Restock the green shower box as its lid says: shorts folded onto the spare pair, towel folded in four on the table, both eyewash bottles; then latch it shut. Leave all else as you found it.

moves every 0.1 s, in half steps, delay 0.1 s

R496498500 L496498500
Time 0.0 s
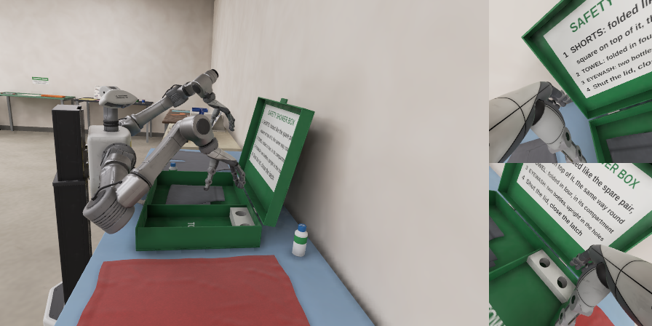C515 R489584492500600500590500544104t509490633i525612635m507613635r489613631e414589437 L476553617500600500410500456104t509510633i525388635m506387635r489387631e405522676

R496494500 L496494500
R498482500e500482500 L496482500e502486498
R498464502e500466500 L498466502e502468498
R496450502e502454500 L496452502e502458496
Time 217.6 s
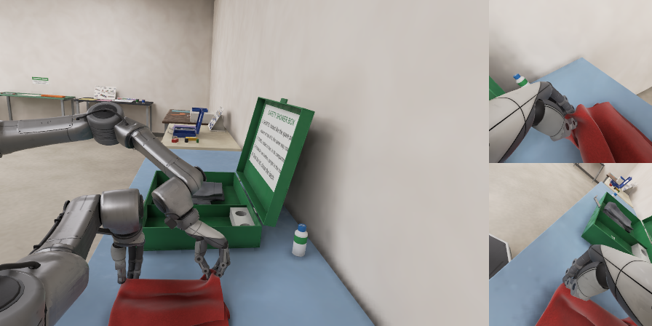C515 R437620406503598479482521596000t520556629i526560635m505566637r489556632e444558304 L489620416504598479402500482000t518451631i524437636m506437635r489443632e400534470

R490516533496500498500t503528482 L492516533496500498500t504466479
R492514533496500498500t503528482 L492514533496500498500t504466479
R492514531t503528482 L492512533496500500500t504466479
R492512531498500498500t503528482 L492510531496500500500t504466479
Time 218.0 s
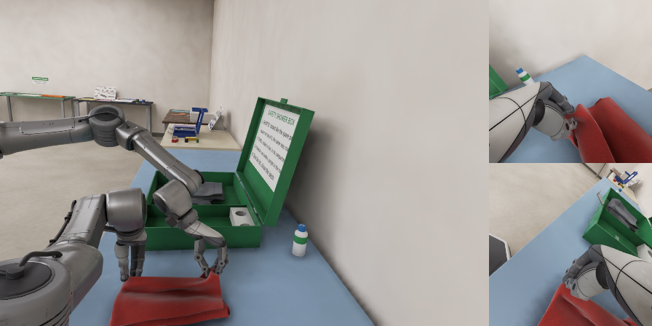C515 R436623413504597476482525595000t520556629i526560635m505566637r489556632e445560313 L488624423505597476402500482000t518451631i524437636m506437635r489443632e397537476

R492510529496500498500t503528482 L492510527496500498500t504466479
R492506527496500498500t503528482 L492508529496500498500t504466479
R492506527496500498500t503528482 L492506527496500500500t504466479
R493506524t503528482e500496532 L493504524496500500500t504466479
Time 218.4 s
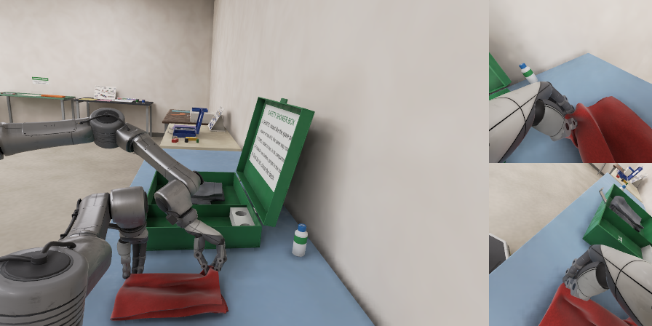C515 R434626419505596473482527595000t520556629i526560635m505566637r489556632e445562321 L486626429505596473402500482000t518451631i524437636m506437635r489443632e394539482

R493504522498500500500t503528482e500494528 L493506522496500498500t504466479
R495504518496500500500t503528482e498504530 L493504520496500498500t504466479
R495502518t503528482e498504526 L495500518t504466479
R495502516498502498500t503528482e497504522 L495502514498500500500t504466479
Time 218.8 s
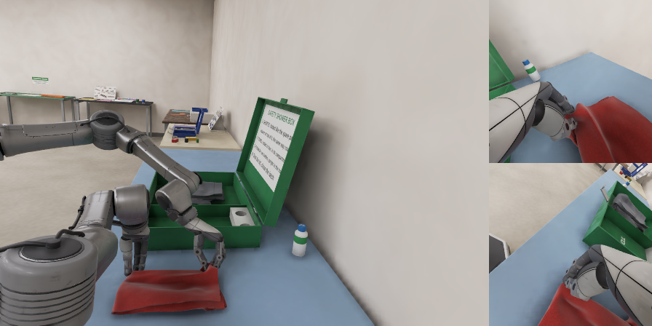C515 R433627424505595470482530594000t520556629i526560635m505566637r489556632e445561328 L485627434505595470402500482000t518451631i524437636m506437635r489443632e392542486

R497500510t503528482 L497502510t504466479
Rt503528482 Lt504466479
Rt503528482 Lt504466479
R498498498t503528482 Lt504466479
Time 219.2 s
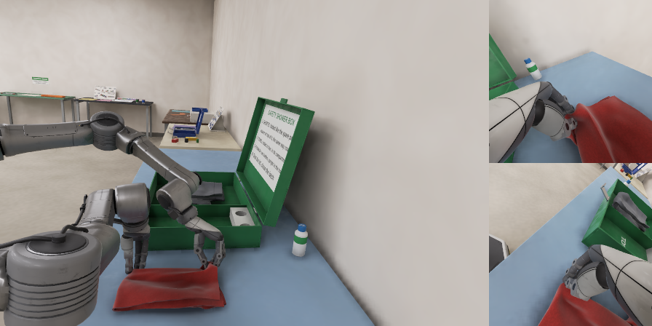C515 R433627426505595470483531594000t520556629i526560635m505566637r489556632e445561331 L485627436505595470402499482000t518451631i524437636m506437635r489443632e390543488

Rt503528482 Lt504466479
Rt503528482 Lt504466479
Rt503528482 Lt504466479
R498500496t503528482 L498498496t504466479
Rt503528482 Lt504466479
Rt503528482 Lt504466479
Rt503528482 Lt504466479
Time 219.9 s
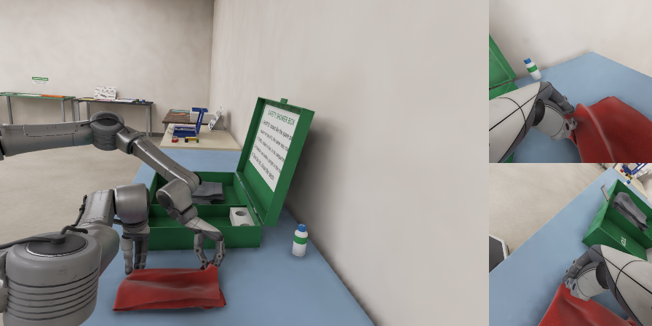C515 R433628426505595470483531594000t520556629i526560635m505566637r489556632e445561331 L485627435505595470402500482000t518451631i524437636m506437635r489443632e391543488

Rt503528482 Lt504466479
Rt503527482 Lt504466480
R498498500t502520488i496480491m501484493r500501500 L500498498t503473486i497522490m500511495r500499500
R496498504t499502499i498491497m501490496r500504500 L504498500t500492497i499511496m501505498r500496500
R496498506t497484504i499502500m501497498r500508500 L506498500t498509502i502501499m501499500r500493500
R496498504t497484505i496503501m501495498r500504500 L506500500t498510503m501499501r500495500
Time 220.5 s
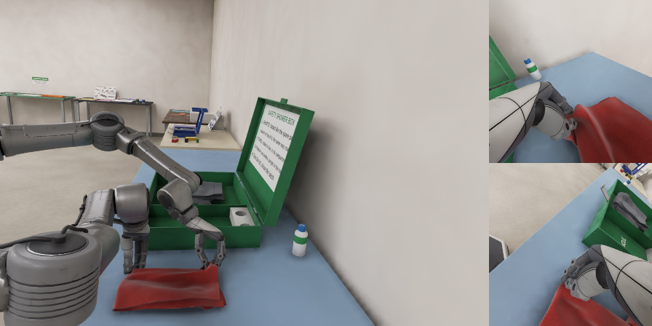C515 R433627426505595470483531594000t520554630i528559635m505565637r489559632e445561331 L486627435505595470402499482000t518453632i522436636m506438635r489441632e391543488

R498498504t496480505i499505501m501498498r500505500 L504500500t498514502i502498499m500496500r500494500
R498498504i499504501m501499499r500501500 L504498500i501498500m500498500r500498500
R496498504t499493501i499505500m500504500r500505500 L504498500t498510501i500495501m500496500r500495500
R496498504t500502499i499500499m500501500r500501500 L504498500t500502500i499498500m500498500r500498500
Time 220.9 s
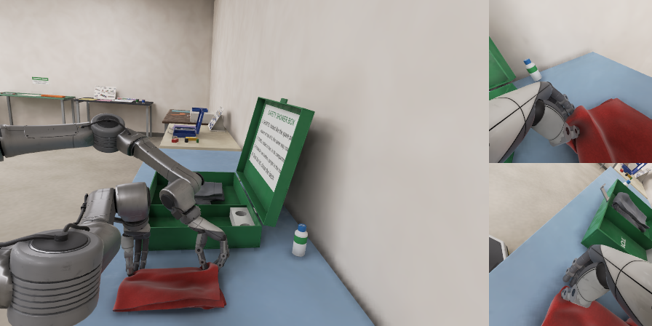C515 R433627427505595470483531594013t516534635i525564636m507563635r489564632e445562332 L488627436505595470402499482016t516467634i526435635m506435635r489435632e391544487

R498498504500498500500t500500499i500503499m500504500r500503500 L502498500t500502500i499495500m500495500r500495500
R498498504t500501499i500501500m500501500r500500499 L502498500t500498500i500499500m500498500r500498500
R496498504t499497500i500505500m500505500r500504500 L504498500t500502500i500496500m500496500r500495500
Rt500498500i500502500m500502500r500502500 L504498500t500501500i500498500m500499500r500498500
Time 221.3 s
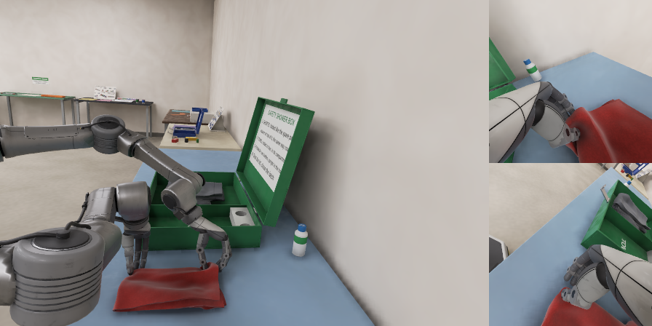C515 R432627429505595470482531593015t516535634i525566635m507566635r489566631e444562334 L489627436505595470402499482022t515469635i525431635m506431635r489431632e392545487

R498498502t499495500i500505500m500505500r500505500 L502496500t499504499i500495500m500495500r500495500
R498498504t500498500i500501500m500501500r500502500 L502496500t500501499i500499500m500499500r500499500
R498496504t499496500i500504500m500504500r500505500 L502498500t499504499i500496500m500496500r500497500
R498496502t500499500i500501500m500502500r500502500 L502498500t500501500i500498500m500498500
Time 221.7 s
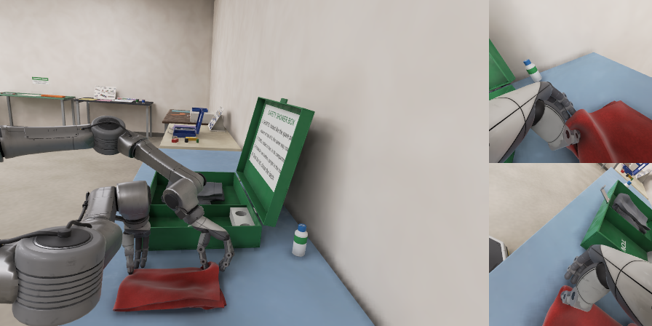C515 R432627430505595470482531593023t515531634i525570635m507570635r489571631e444562335 L490627436505595470402499482029t515472634i525428635m506427635r489427632e392546487

R498492502t499495500i500505500m500505500r500505500 L502492500t499504500i500495500m500495500r500495500
R496486504t500498500i500501500m500501500r500501500 L500484500t500501500i500498500m500498500r500497500
R496478504t499496500i500504500m500504500r500504500 L500476502t499504500i500495500m500495500r500495500
R496470502t500499500i500501500m500501500r500501500 L500468502t500501500i500498500m500498500r500499500
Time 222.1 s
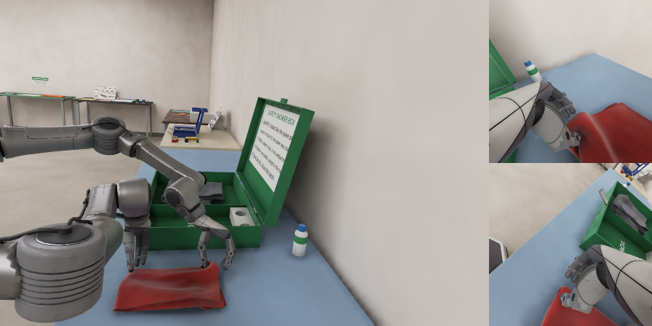C515 R432625431505595470483531594030t515528634i525574635m507574635r489575631e444561336 L491625437505595470402500482036t514475634i525423635m506423635r489422632e392546487

R498466502t499496500i500505500m500505500r500504500 L500466500t499504500i500496500m500496500r500496500
R498468500t500498500i500501500m500501500r500501500 L500466498t500502500i500499500m500499500r500499500
R500470498506500502500t499495500i500504500m500504500r500504500 L498468496502492502500t499505500i500496500m500496500r500495500
R502470496512500501500t500498500i500501500m500501500r500501500 L498470496506482506500t500501500i500499500m500499500r500499500
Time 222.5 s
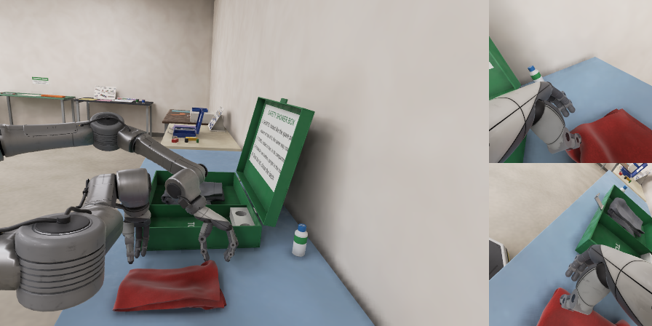C515 R432620431505595470483531594036t514525634i525577635m507577635r489578631e444557336 L491620437505595470402500482043t514479634i525420635m507420635r489419632e391543488

R504472492516500503500t499496500i500505500m500504500r500504500 L496470492510478507500t499504500i500496500m500496500r500496500
R503472490516500503500t500499500i500501500m500501500r500501500 L493470490510478507500t500501500i500499500m500499500r500499500
R506472492516502503500t499496500i500504500m500504500r500504500 L494470492510476507500t499504500i500495500m500496500r500496500e516456457
R506472492516500503500t500499500i500501500m500501500r500501500 L494472494510476507500t500501500i500499500m500499500r500499500
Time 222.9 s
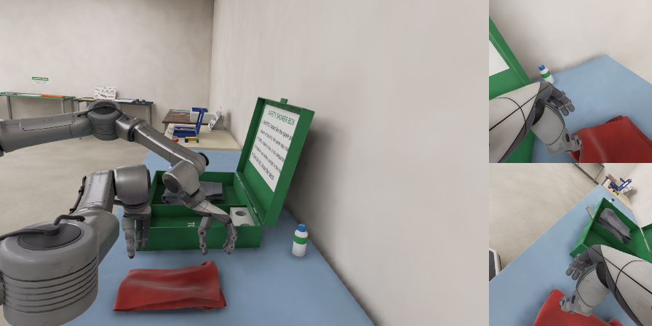C515 R433613431503598481482519597043t514521634i525580635m507580635r489581631e445557330 L491613437505597476406496466049t513482634i525417635m507416635r489416632e393533482

R508472492516500503500t499496500i500504500m500504500r500504500 L492472492510478507500t499504500i500496500m500496500r500496500
R509474489516500503500t499494500i500506500m500507500r500507500 L490472493510478507500t499506500i500494500m500494500r500494500
R506484494t498490500i500510500m500510500r500510500 L492480492508486506500t498510500i500491500m500490500r500490500
Rt498489500i500511500m500511500r500511500 Li500492500m500492500r500492500
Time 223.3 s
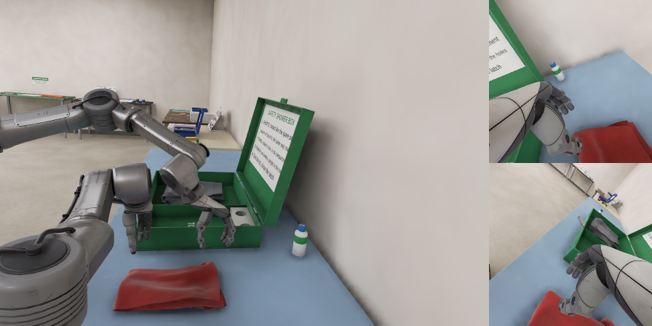C515 R435608430502600492482508598051t513517634i525584635m507585635r489585632e446558322 L489608436504598483413495452057t513486634i525412635m507412635r489412632e395524474

Ri500508500m500508500r500508500 Li500495500m500495500
R496498500500500500500t499495500 Lt500502500
Re500498502
R498498498
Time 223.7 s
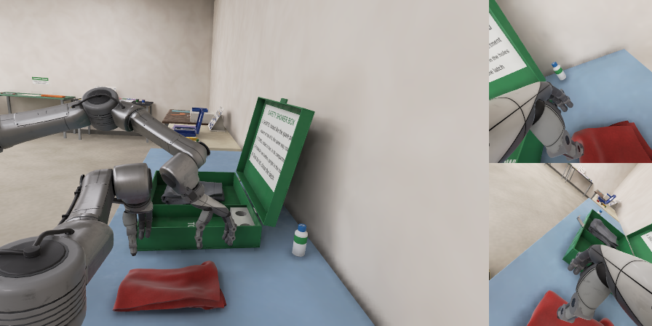C515 R435607429501600493482507598073t511506634i525595635m507596635r489597632e446558321 L489607436503599485414495450073t511494634i525404635m507404635r489404632e395523473

hold
L498498500500498500500
R500498502 L494498502500486502500
R502500502 L490498505500472502500
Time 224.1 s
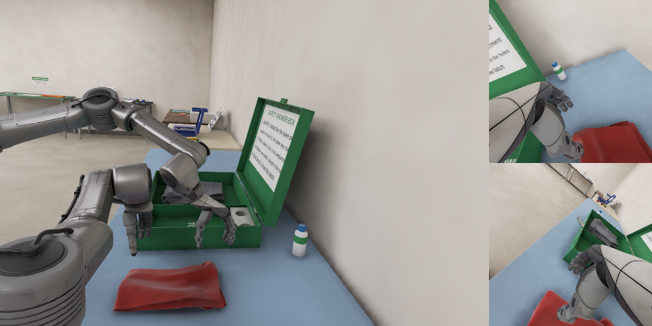C515 R435607429501600493482507598074t511505634i525596635m507596635r489597632e446558321 L489607436503599485415494448074t511494634i525404635m507404635r489404632e395523472

R504500502 L490500505502466504500
R504500502 L490502505502464506500
R504502504 L490502503502464506500
R504502504 L490500505502464504500
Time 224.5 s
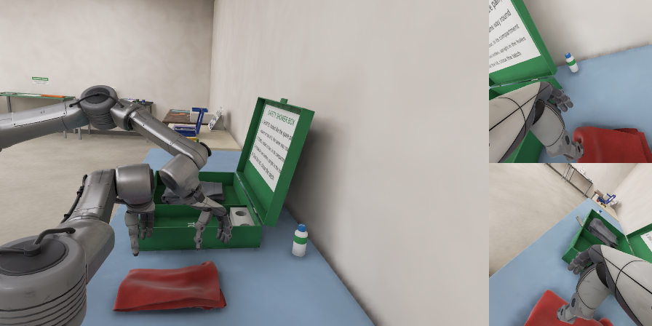C515 R436608430501600493482507598074t511505634i525596635m507596635r489597632e446558321 L487608437503599486431492428074t511494634i525404635m507404635r489404632e397522467

R502502502 L490502503502464504500
R502504502 L490504505502464504500
R504506502 L490506503502466506500
R504506502 L492506502502464506500
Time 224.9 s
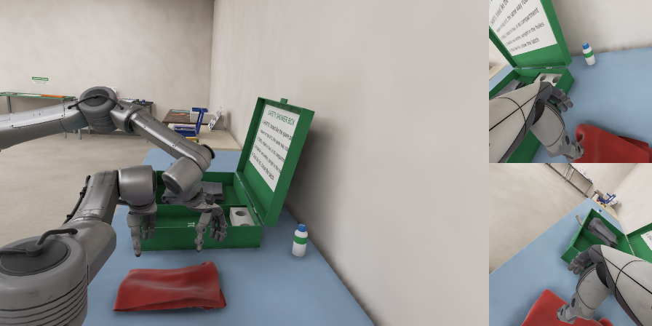C515 R437609431501600493482507598074t511505634i525596635m507596635r489597632e446559322 L486609438504599488453491412074t511494634i525404635m507404635r489404632e400522461

R502506502 L492506502502464506500
R502506502 L492506502502464504500
R502508502 L492506502502466504500
R500508502 L492508502502466504500
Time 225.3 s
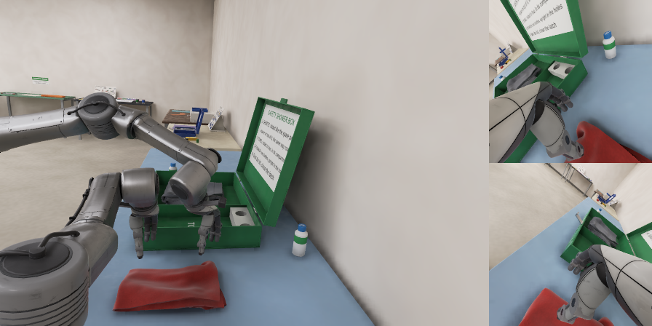C515 R439611431501600493482507598074t511505634i525596635m507596635r489597632e446560323 L485610439503599490478491403074t511494634i525404635m507404635r489404632e403526455

R500508502 L492510502502464504500
R500510502 L494510502502464506500
R500510500 L494510500502464506500
R500510500 L494512500502466504500
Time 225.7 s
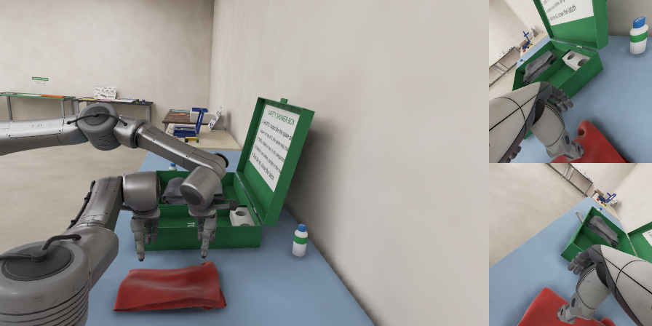C515 R439613432501600493482507598074t511505634i525596635m507596635r489597632e445561323 L484613439502600492505492400074t511494634i525404635m507404635r489404632e406532449

R500516502 L494516502502478502500
R498522502 L492520502
R498530502 L492530502
R498536502 L494536502
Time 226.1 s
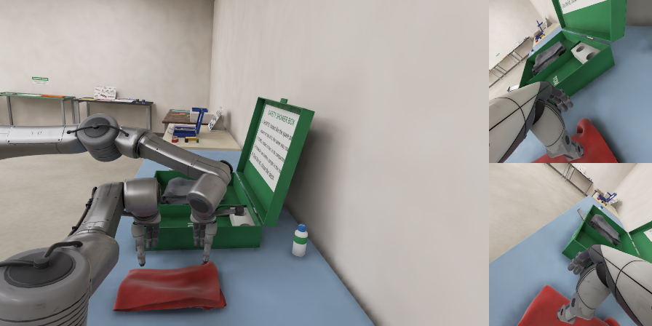C515 R439617432501600493482507598074t511505634i525596635m507596635r489597632e445563323 L483617440501600493518493402074t511494634i525404635m507404635r489404632e408539444

R500540500e496524502 L494540500
R500540500e496522502 L494540500
R498536500e496522502 L494534500
R498528500e498518502 L494528500
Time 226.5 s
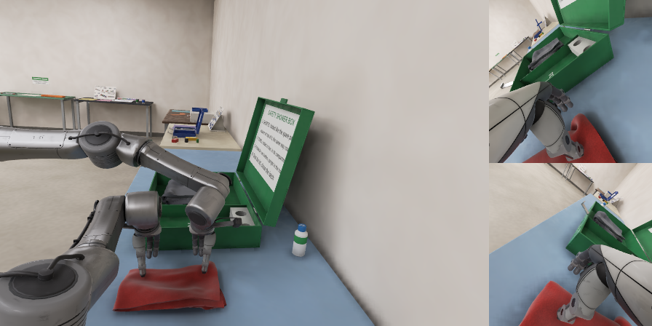C515 R440626432501600493482507598074t511505634i525596635m507596635r489597632e444568323 L482626440501600493518493402074t511494634i525404635m507404635r489404632e408544444

R498520500 L496520502
R496514500 L496514500
R496512500 L496510500
R498512500 L496510500
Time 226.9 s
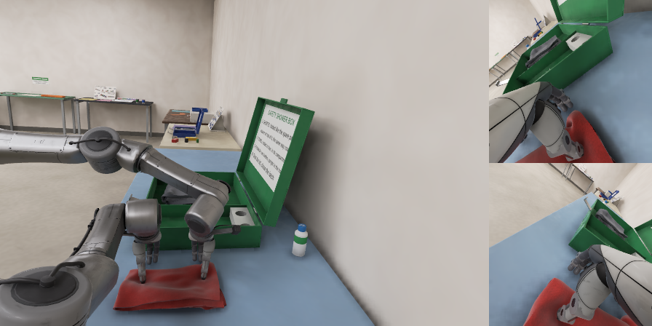C515 R440630432501600493482507598075t511505634i525596635m507596635r489597632e444571324 L482630440501600493518493402074t511494634i525404635m507404635r489404632e409548444

R498510500 L498508500
Rt500502499 L498506500
L498506500
Rt501504500 L498506500500500500500
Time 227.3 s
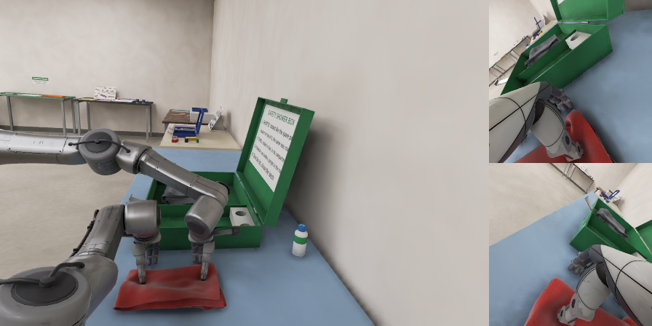C515 R440631432502600492482508598076t511504633i525596635m507596635r489597632e444572324 L482631440501600493518493402074t511494634i525404635m507404635r489404632e409549443

L496504500
R498506500
hold
Rt501506500i500498500m500499500r500499500 Lt500498500i500502500m500501500r500501500
R500506496t501505501r500496500 L498504498t500496500r500504500
